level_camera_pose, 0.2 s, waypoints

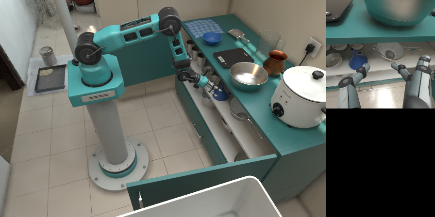R 292 873 989, 85 51 10, 19 -13 -97, 44, tips 0 -31 122, 19 82 112, 0 29 123, -19 82 112. Camera 1093, -1 73 68, 100 1 0
R573718497585551510519487403044t500500500i500500500m500500500r500500500

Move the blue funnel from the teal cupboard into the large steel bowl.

R571733517590537523526496404045i500504496r500504496
